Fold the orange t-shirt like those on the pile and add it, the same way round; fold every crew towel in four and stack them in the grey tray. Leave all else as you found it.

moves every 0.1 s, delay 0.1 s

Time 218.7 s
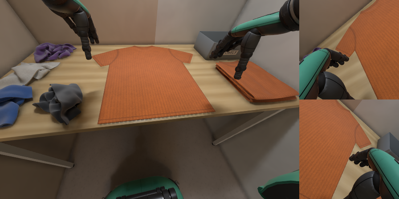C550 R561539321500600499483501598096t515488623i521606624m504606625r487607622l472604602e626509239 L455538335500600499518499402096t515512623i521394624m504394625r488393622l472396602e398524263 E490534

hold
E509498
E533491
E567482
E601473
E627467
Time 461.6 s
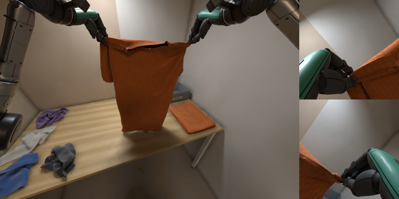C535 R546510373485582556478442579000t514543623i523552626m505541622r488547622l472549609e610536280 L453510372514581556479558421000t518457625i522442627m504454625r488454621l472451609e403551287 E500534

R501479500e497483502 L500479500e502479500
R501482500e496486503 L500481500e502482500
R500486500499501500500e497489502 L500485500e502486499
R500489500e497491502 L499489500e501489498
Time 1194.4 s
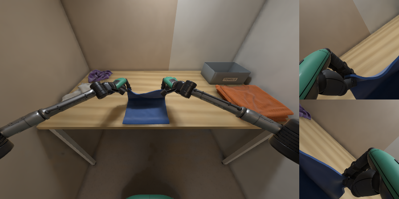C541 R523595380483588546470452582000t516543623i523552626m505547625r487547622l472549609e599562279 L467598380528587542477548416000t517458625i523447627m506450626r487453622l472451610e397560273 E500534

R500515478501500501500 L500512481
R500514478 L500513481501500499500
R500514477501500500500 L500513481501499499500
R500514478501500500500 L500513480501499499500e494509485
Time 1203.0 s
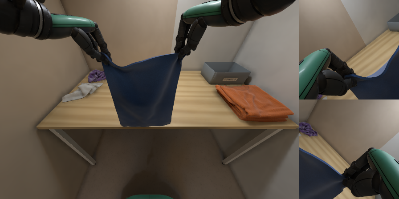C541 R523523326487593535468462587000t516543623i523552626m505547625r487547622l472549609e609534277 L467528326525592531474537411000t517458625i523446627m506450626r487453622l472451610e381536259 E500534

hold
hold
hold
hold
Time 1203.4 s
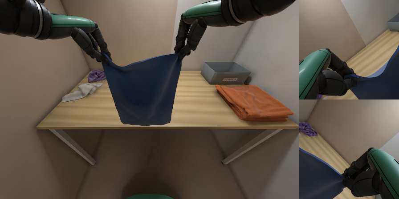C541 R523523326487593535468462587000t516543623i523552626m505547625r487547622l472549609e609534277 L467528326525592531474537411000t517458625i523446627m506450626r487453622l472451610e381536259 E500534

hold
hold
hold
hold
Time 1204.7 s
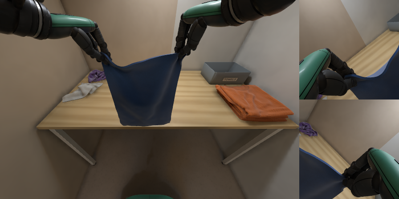C541 R523523326487593535468463587000t516544623i523552626m505547625r487547622l472549609e609534277 L467528326525592531474537411000t517458625i523446627m506450626r487453622l472451610e381536259 E500534

R500500494499500500500 L500500494498501501500
R500501493498500499500 L500500493498500501500
R500501492497500499500 L500501492498500501500
R500502491497500499500 L500502491498500501500
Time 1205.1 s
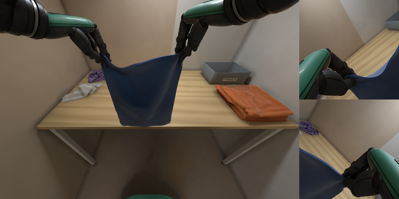C541 R523524324488593534467464588000t516544623i523552626m505547625r487547622l472549609e609533277 L467528323524593529473535410000t517458625i523446627m506450626r487453622l472451610e381536259 E500534

R500502491497500499500 L500502491497501501500
R500504492497500499500 L500503492497501501500
R499507493497500499500 L500506494497500501500
R500510495 L501509495498500501500
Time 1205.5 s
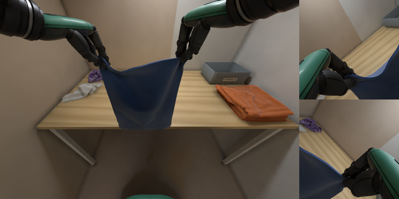C541 R523525320489595530467468589000t516544623i523552626m505547625r487547622l472549609e609533277 L467530320523594526472532409000t517458625i523446627m506450626r487453622l472451610e380535258 E500534

R500514496 L500513496
R500516498499500499500 L500516498499500500500
R500518501 L500519501499500500500
R500518506 L500519505
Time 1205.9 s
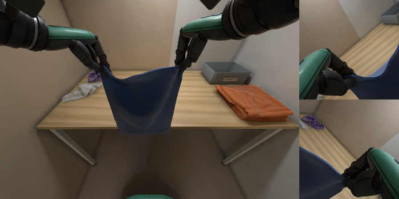C541 R523530318490595528467470589000t516544623i523552626m505547625r487547622l472549609e610535276 L467535318522595524472530409000t517458625i523446627m506450626r487453622l472451610e379536255 E500534

R500513511500500501500 L500514510
R500507515502500501500 L500507514501500500500
R501502519503500501500 L500502518503500499500
R501501521503500501500e499502500 L500501521503500499500
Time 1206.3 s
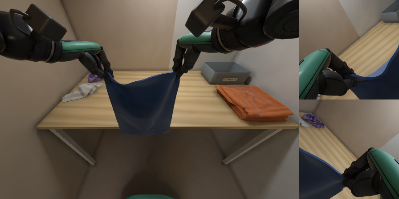C541 R523536322489595529467470589000t516544623i523552626m505547625r487547622l472549609e611538275 L467540322523595524472530409000t517458625i523446627m506450626r487453622l472451610e379538255 E500534

R500500522503500501500e499502501 L499501522503499499500
R500500522503500501500e499502501 L500500522503499499500
R500501521503500501500 L500501521503499499500
R501501521503500501500 L500501520503500499500
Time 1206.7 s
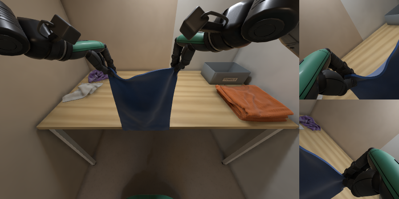C541 R523536331488594532467466588000t516544623i523552626m505547625r487547622l472549609e610539275 L467541331524593528473534410000t517458625i523446627m506450626r487453622l472451610e381540258 E500534

R500502521503500501500 L500501520503500499500
R500501521503500501500 L499501520503499499500
R500502520503501501500 L499502520503499499500e503501506
R501502520503501501500 L499502520503499499500
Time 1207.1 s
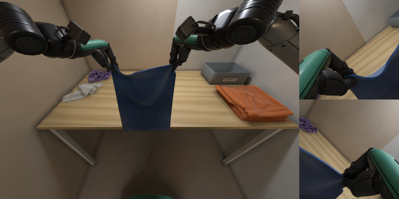C541 R523537340487592536467462587000t516544623i523552626m505547625r487547622l472549609e609541277 L467542339525592531474538411000t517458625i523446627m506450626r487453622l472451610e383542261 E500534

R500504520503500501500 L500503520503500499500
R501505520503500501500 L500504520503500499500
R501508520502500501500 L500507519
R500508519502500501500e498503501 L500508519502499499500
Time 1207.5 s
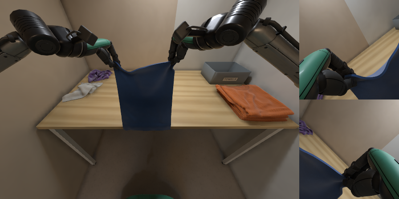C542 R523538349486591539468458585000t516544623i523552626m505547625r487547622l472549609e608543278 L467543348526590535474541412000t517458625i523446627m506450626r487453622l472451610e384543264 E500534

R500509518502500501500 L500510518
R500510516502500501500 L499510517502500500500
R500513515 L500512515502500500500
R500514515502500500500 L500513514
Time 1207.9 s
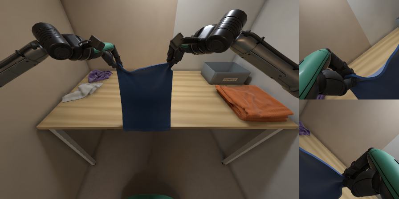C541 R523542356485590541469456584000t516543623i523552626m505547625r487547622l472549609e607545278 L467547356527589536475543413000t517458625i523446627m506450626r487453622l472451610e386545267 E500534

R500516514502500500500 L500516514502499499500
R500517513502500501500 L500516513
R500516513 L500516513502500499500
R501516514 L500515513
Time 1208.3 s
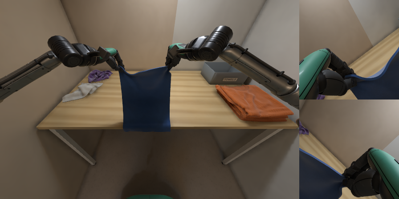C541 R523549362484589543469454583000t516543623i523552626m505547625r487547622l472549609e606548279 L467553362527588539476545414000t517458625i523446627m506450626r487453622l472451610e388548268 E500534

R500515514 L499516514
R500516514 L500516513
R500516514 L500515513
R500516514 L500516513
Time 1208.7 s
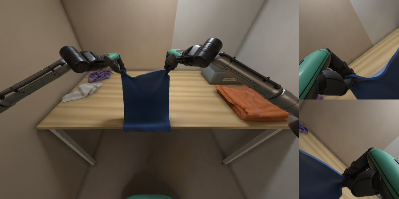C541 R523555368484589543469454583000t516543623i523552626m505547625r487547622l472549609e604551279 L467560367528588540476546415000t517458625i523446627m506450626r487453622l472451610e390551269 E500534

R500515513 L500515513
R500515513 L500515513
R501516514e496503502 L499515514
R500516514 L500516514
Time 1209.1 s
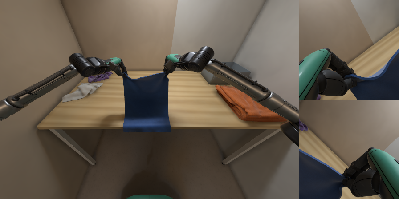C541 R523562374484589543469454583000t516543623i523552626m505547625r487547622l472549609e602554281 L467566373528588540476546415000t517458625i523446627m506450626r487453622l472451610e392554271 E500534

R500515514 L500516513
R500515514 L500515513
R500515513 L500514513
R500514512 L500514513
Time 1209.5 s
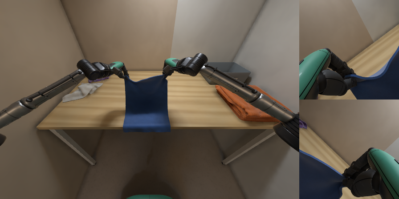C541 R523569380484589543469454583000t516543623i523552626m505547625r487547622l472549609e599556282 L467573379528588540476546415000t517458625i523446627m506450626r487453622l472451610e395557274 E500534

R501513511501501500500 L500513511
R500512511 L500512510
R500512510 L500512509
R500511509 L499511509e504501504
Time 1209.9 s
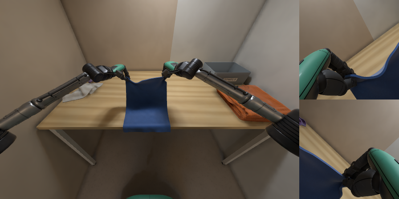C541 R523574384484589544469453583000t516543623i523552626m505547625r487547622l472549609e596558283 L467578383528588540476546415000t517458625i523446627m506450626r487453622l472451610e398558276 E500534

R500510507 L500510508e504500504
R500509506 L500508507
R500508505 L500507506
R501508505 L500507504
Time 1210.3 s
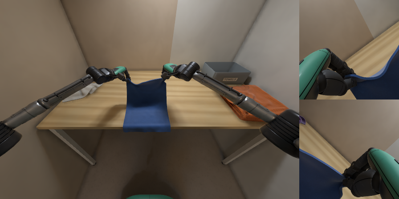C541 R523579388484588544469453583000t516543623i522552626m505547625r487547622l472549609e594559284 L467583387528587540476546415000t517458625i523446627m506450626r487453622l472451610e400559277 E500534

R500506504 L500506504
R500505504 L500505504
R500504502 L500504503
R500503502 L500503502
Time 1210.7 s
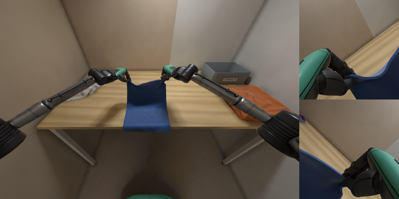C541 R523581390484588544469453583000t516543623i522552626m505547625r487547622l472549609e593560284 L467585389528587540476546415000t517458625i523446627m506450626r487453622l472451610e401560278 E500534

hold
R500501501 L500501500
hold
L500500500
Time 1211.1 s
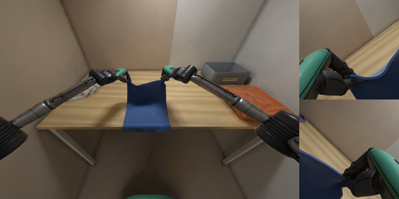C541 R523583391484588544470453583000t516543623i522552626m505547625r487547622l472549609e592560285 L467586390528587540476546415000t517458625i523446627m506450626r487453622l472451610e402560278 E500534

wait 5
R500501501 L500501501
R500503502 L500503502
R500507505501500501500 L500506505501500500500
R500509508 L500508507
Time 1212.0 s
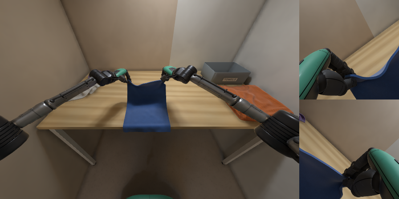C541 R523583391484588544470453583000t516543623i522552626m505547625r487547622l472549609e592561285 L467587390528587540476546415000t517458625i523446627m506450626r487453622l472451610e402560279 E500534

R500510511501500501500 L500509509502500500500
R500510512502500500500 L499509511
R500510513 L500509511502499499500
R500510513502500501500 L500507511
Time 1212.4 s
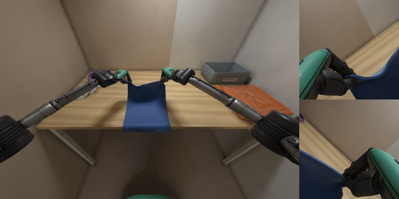C541 R523587395483588545470452582000t516543623i522551626m505547625r487547622l472549609e589562286 L467590393528587542476548416000t517458625i523446627m506450626r487453622l472451610e405561280 E500534

R501508513502500501500 L500507512502499499500
R501507513502500501500 L500506512
R501506514503500501500 L500506512502500500500
R500505513 L499504511502500499500
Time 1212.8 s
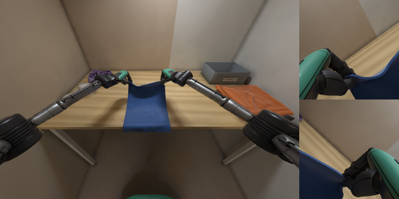C541 R523591401482586547470449581000t516543623i522551626m505547625r487547622l472549609e585563288 L467594399528585544478550416000t517458625i523446627m506450626r487453622l472451610e409562282 E500534

R500503509 L499502508502500499500
R500501506501500500500 L500501505
hold
L500500501
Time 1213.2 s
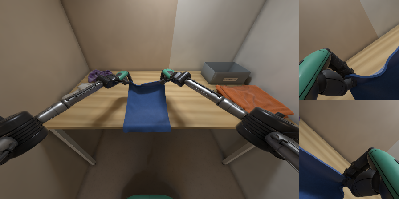C541 R523593406482585549470448580000t516543623i522551626m505547625r487547622l472549609e581562289 L467595402529584546478552418000t517458625i523446627m506450626r487453622l472451610e412562284 E500534

hold
hold
hold
hold
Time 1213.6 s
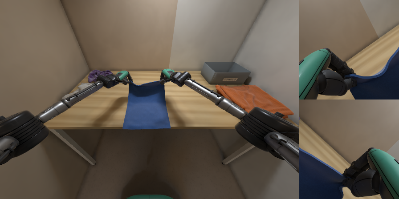C541 R523593406482585549470447580000t516543623i522551626m505547625r487547622l472549609e581562289 L467595403529584546478552418000t517458625i523446627m506450626r487453622l472451610e412562285 E500534

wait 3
R500498499 L500498498
R500497497 L500497497
R500496493e507498498 L500496494499500501500
R500495490499500500500e510498497 L500495491
R500494486498500499500 L500494488498500500500
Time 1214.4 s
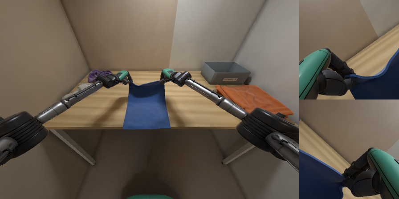C541 R523592405482585549470447580000t516543623i522551626m505547625r487547622l472549609e582562289 L467595402529584545478552417000t517458625i523446627m506450626r487453622l472451610e411562284 E500534

R499495483 L500496485498500500500
R500496479499500500500 L500497481
R500499475499500500500 L500501477
R501503472 L500503475
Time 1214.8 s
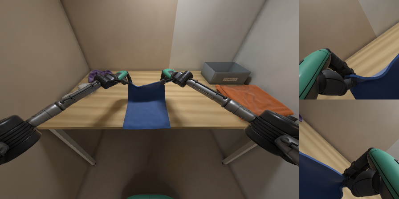C541 R523590398482586548470449581000t516543623i522551626m505547625r487547622l472549609e588563286 L467593396528585544478550416000t517458625i523446627m506450626r487453622l472451610e407563280 E500534

R501505470 L500505474
R501507470 L500507473e485504484
R501507470 L501508473e485504483
R501509471 L501508474e488506483
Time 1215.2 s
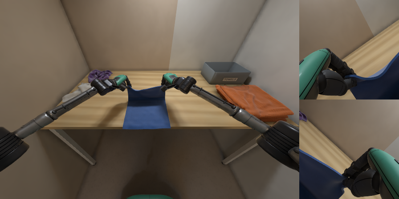C541 R523592387483586547470450581000t516543623i522551626m505547625r487547622l472549609e595567279 L467595386528585544478550416000t517458625i523446627m506450626r487453622l472451610e400567273 E500534

R501511472 L500512475
R500512473501499500500 L500512476
R501515473 L501515476501500500500
R501517473e511508483 L501515476
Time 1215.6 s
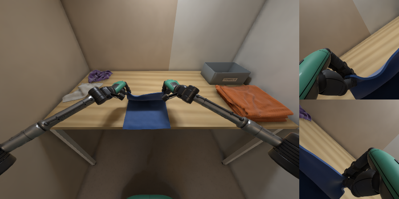C541 R524597374482586548470449581000t516543623i522551626m505547625r487547622l472549609e601571272 L467599375528585544478550416000t517458625i523446627m506450626r487453622l472451610e396570266 E500534

R501516474e510507483 L500515476
R501517473501500501500e509508482 L500514476
R500515473 L500514476501500500500
R501516473 L501515476
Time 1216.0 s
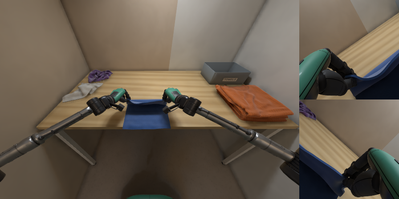C541 R524603363482586548470448580000t516543623i522551626m505547625r487547622l472549609e605574265 L467605365528585545478551417000t517458625i523446627m506450626r487453622l472451610e393574258 E500534

R501515474 L501514476
R501516474501500500500 L500513476
R500516474 L500513476501500500500
R501514474501500500500 L501513477
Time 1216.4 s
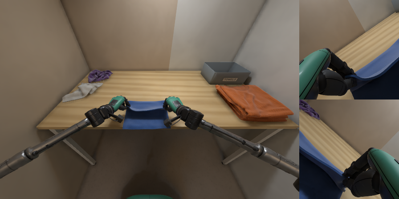C541 R524609354481585549470448580000t516543623i522551626m505547625r487547622l472549609e608578257 L468610356529584545478552417000t517458625i523446627m506450626r487453622l472451610e391577250 E500534

R501512475 L501511478501500499500
R501511478e506501486 L500509480
R501509482501500500500 L500508483
R500507486 L500506487501500500500
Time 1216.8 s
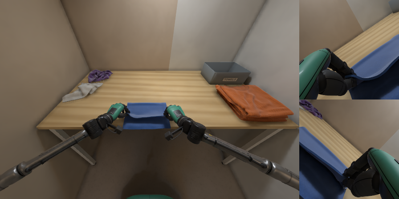C541 R525615342481584550471446579000t516543623i522551626m505547625r487547622l472549609e610579249 L468615346529583547479553418000t517458625i523446627m506450626r487453622l472451610e390580242 E500534

R500505489 L500504490
R501504492 L500503492
R501503495 L500502495
R500501498
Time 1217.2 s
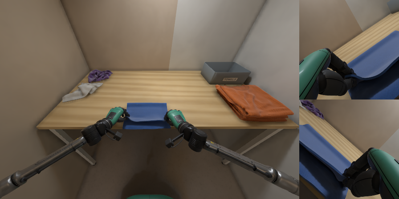C541 R525617338481584551471446579000t516543623i522551626m505547625r487547622l472549609e612580246 L468617341529583547479554419000t517458625i523446627m506450626r487453622l472451610e390581238 E500534

R499500499
hold
hold
hold
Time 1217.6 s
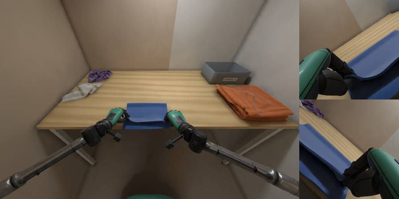C541 R525617337481584551471446579000t516543623i522551626m505547625r487547622l472549609e612580245 L468617341529583547479554418000t517458625i523446627m506450626r487453622l472451610e390581237 E500534

R500501498 L500501498
R501502496501500501500 L500502495
R501503494 L500504492501500501500e498499494
R500504492 L500504490
R500505491501500500500 L500505488502500501500
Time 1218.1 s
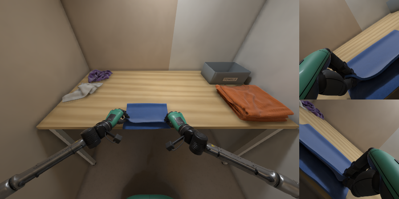C541 R525618336481584551471445578000t516543623i522551626m505547625r487547622l472549609e612580244 L468618339529583548479554419000t517458625i523446627m506450626r487453622l472451610e390581236 E500534

R501506491 L500505489502500501500
R501505493 L501505491
R500503496 L501503494500500501500
R500502498 L500501496500500501500
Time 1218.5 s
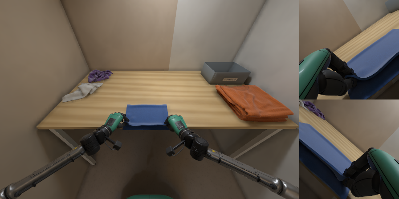C541 R525620333481583552471445578000t516543623i522551626m505547625r487547622l472549609e612581241 L468620335528582550478556420000t517458625i523446627m506450626r487453622l472451610e390582232 E500534

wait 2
L500500500
Li495529485r500499500
R499498501501501501500t503525486i497484492m499497496r499506501l499506501 L500499501t502469483i497519491m499505495r500494501l499495501
R499497501502502501500t500500498i498504499m499513501r499515501l498513501 L500497501t499497496i498499498m498490499r499486501l498485501
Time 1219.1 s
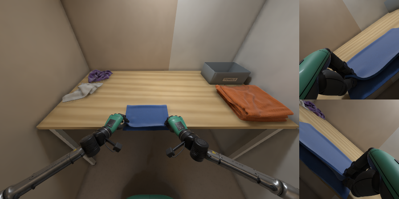C541 R525621332481583552471444578000t516543623i522551626m505547625r487547622l472549609e612581241 L468621334527583550478556420000t517458625i523446627m506450626r487453622l472451610e390582231 E500534

R499497500503503501500t500481501i499517500m499521501r499522500l499520501 L500497500t498517500i499485500m499483500r499479500l500479500
R499497499503503501500t500476502i499519500m501520501r500516500l501519499 L499497498t498522501i501485499m500485500r500485500
R499498498502502501500t500476502i499516498m501520500r501509499l502512499 L499498497t498522501i501485499m500484500r501491499l501492499
R500497497502502501500t500490501i499510498m501514500r501505500 L499498496t500509500i500494499m500492500r501494500l501495499
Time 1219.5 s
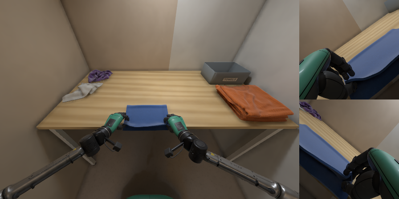C541 R525620332481581555474442577011t515536623i521563626m504561625r486564622l471565611e611583239 L468620334527583550477555420011t516465624i521438626m504438625r486436622l471434610e389582231 E500534

R500498497503502500500t500499500i499506498m501510500 L499498496t500502500m500496501
R500499496503503500500i499501499 L498497496t500499500r500497500
R500499496502503501500i499498499 L498497495m500501500
R500498496502503501500i499496500m500501501 L498498494t500499500
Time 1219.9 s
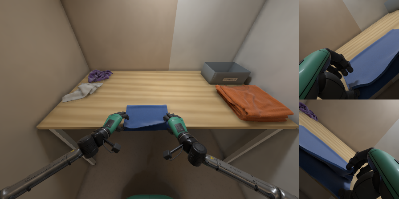C541 R525619331483579559477439576041t515521624i521579624m505577624r487571622l473573610e610585237 L467619332527582550477556420035t515479624i521428625m504428626r487428622l472427609e388581230 E500534

R500499496502502501500i499494500m500500501 L498498494
R500499495503502501500i499493500m500499501 L498497494
R500500495503502500500i499493500m500499501e499501497 L498497494
R500500496502503500500i499493500 L498498495
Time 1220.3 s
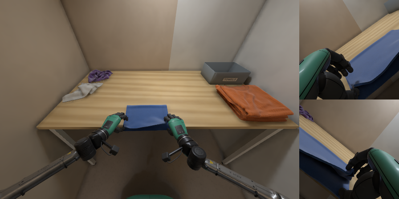C541 R525618329484577562481436574038t515522624i521576625m504574624r487572622l473573609e609586235 L466618330527583550478555420034t515478624i521428625m504429625r487428622l472426609e387579228 E500534

R501501498502503500500m500500501 L498498496
R501501498502502501500i500494500m500501502 L499499497
hold
hold
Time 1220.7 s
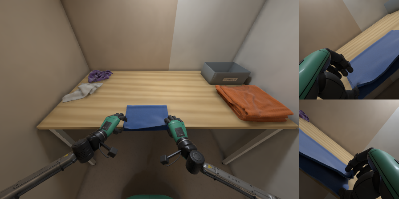C541 R525619328485575565484433573035t515522624i521572625m504571625r487572622l473573609e608587234 L466617328527583550478555420034t515478624i521428625m504429625r487428622l472426609e386578227 E500534

hold
Rm500501500
Ri500499500
R500500500t500498500i500502500m500503499r500503500l500503500 L499499500t500502500i500498500m500498500r500498500l500498500
R501502498501501500500t500492500i500510500m500509499r500508500l500509500 L499497499
R502504497502501500500t500491500i499513500m500513499r500510500 L498494498500501501500i500499500
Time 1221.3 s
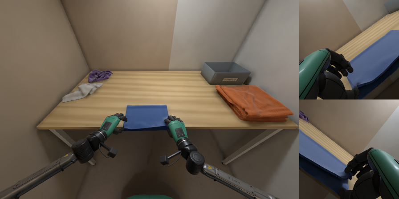C541 R525619328485574565484433573034t515522624i521569625m504573626r487572622l473574610e608587234 L465617328527583550478555420034t515478624i521428625m504428625r487428622l472426609e386578227 E500534

R503506496503502500500i499513499m500511499l500507500 L497490496499501502500
R503506496504502501500i499509499m501507499 L496485495499502502500
R503507496504502501500i500505500 L497481496499504503500
R504508497503502501500m501499500 L498479499498506505500
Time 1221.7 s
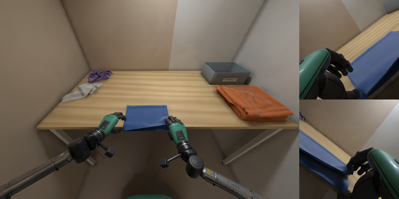C541 R526621327487572568486430570057t515513624i520584625m504587625r487582622l473584610e608588231 L464614327526583548475554420037t515480624i521427625m504427625r487426622l472425609e383573227 E500534

R504508497503502500500i500501500m501497500 L503477508497509507500
R503508498504502500500i500499500m500495500 L508475517496511508500
R503508498504502501500i500499500m500495500 L515475527495513508500
R503507498503502501500i500499500m500495500 L520477533494515509500
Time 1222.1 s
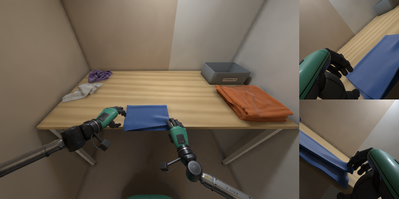C541 R528624326488568572488427567058t515512624i521585625m504586625r487582622l473584610e606590229 L465605329524587542461549422037t515480624i521427625m504427625r487426622l472425609e379564236 E500534

R503507499503502500500i500499500m501496500 L525481535494516509500
R502506499504502500500m501496500 L527485533495516509500e523506548
R502506499504502501500i499499501m501497501 L529492528496515508500e526508544
R501505498504502501500m500497501 L531497524497513508500e528507540
